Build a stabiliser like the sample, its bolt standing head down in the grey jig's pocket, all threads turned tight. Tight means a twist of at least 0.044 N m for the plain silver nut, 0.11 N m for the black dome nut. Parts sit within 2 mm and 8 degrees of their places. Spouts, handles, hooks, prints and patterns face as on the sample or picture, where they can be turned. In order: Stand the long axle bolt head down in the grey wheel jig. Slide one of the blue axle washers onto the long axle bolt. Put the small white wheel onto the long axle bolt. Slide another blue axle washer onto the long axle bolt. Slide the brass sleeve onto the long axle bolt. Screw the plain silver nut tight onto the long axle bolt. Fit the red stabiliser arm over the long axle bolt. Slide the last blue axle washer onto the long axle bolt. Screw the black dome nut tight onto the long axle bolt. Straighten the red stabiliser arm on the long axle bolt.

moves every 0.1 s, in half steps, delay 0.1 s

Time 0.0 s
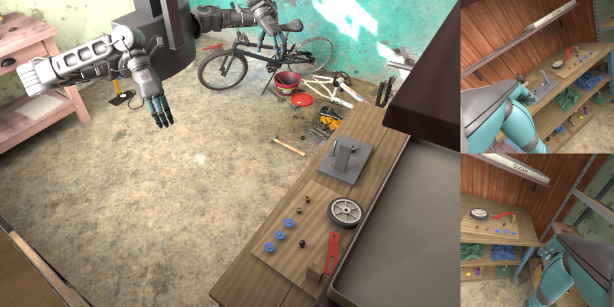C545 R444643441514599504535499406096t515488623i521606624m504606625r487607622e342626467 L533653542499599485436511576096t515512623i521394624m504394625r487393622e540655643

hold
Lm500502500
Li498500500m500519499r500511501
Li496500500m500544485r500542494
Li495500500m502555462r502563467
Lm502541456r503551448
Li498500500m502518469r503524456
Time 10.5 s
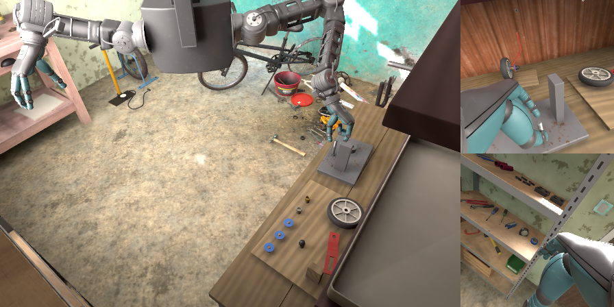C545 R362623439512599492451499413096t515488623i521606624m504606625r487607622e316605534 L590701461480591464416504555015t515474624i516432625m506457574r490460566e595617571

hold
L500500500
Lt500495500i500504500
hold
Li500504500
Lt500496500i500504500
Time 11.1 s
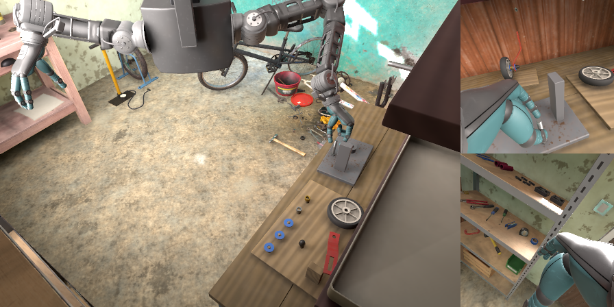C545 R362623439512599492451499413096t515488623i521606624m504606625r487607622e316605534 L590702462481591464416504555011t515471624i516434625m506457574r490460566e595617571

Li500504500
Lt500496500i500505500
Lt500496500i500505500
Lt499496500i500505500
Lt499496500i500505500
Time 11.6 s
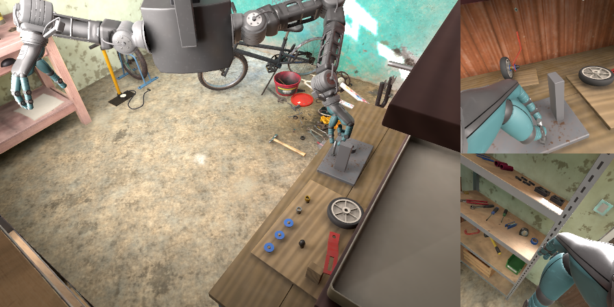C545 R362623439512599492451499413096t515488623i521606624m504606625r487607622e316605534 L590702462481591464416504555002t516466624i516441626m506457574r490460566e595617571

Lt499500500i500503500
Lt501497499i501504499m500500499r500500499
Lm500500497r500500498
Lt501494499i501505499r500500497
Lm500500497
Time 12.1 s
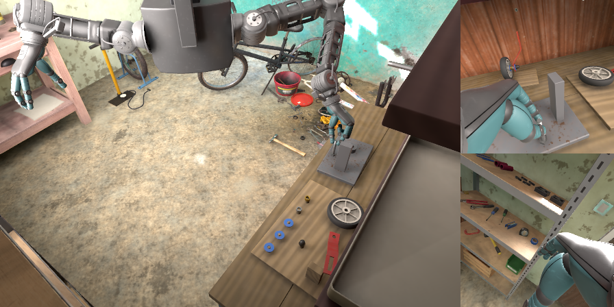C545 R362623439512599492451499413096t515488623i521606624m504606625r487607622e316605534 L590702462481591464416504555000t515465624i516443626m506457572r490460564e595617571

Lm500500498r500499498
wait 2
L500488500497500497500
L501476501497500494500
L509468505496500493500
L519466510494500492500e489494526
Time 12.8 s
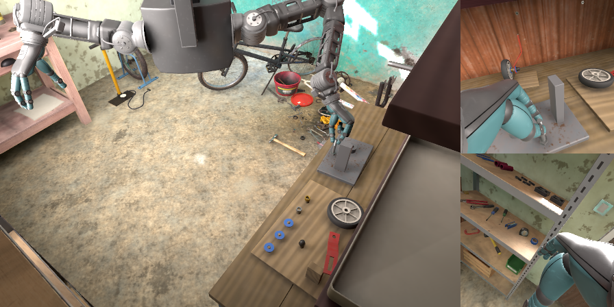C545 R362623439512599492451499413096t515488623i521606624m504606625r487607622e316605534 L590699462482591463416506555000t515464625i516443626m506457570r490459562e594617572

L531478514493500490500
L544494518493500490500
L551502522494500492500
L549502522494500492500
L541502518494500492500
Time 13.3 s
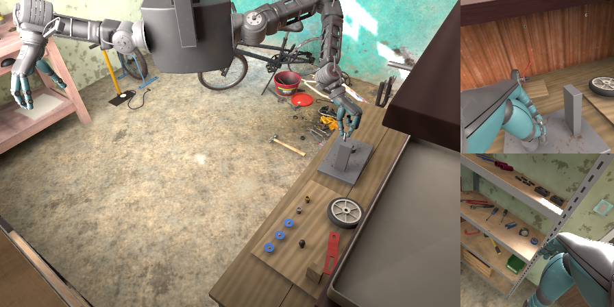C545 R362623439512599492451499413096t515488623i521606624m504606625r487607622e316605534 L599695465490590458417516554000t515464625i516443626m506457570r490459562e592614579

L531502514494500494500
L519500507
hold
L500500500
hold
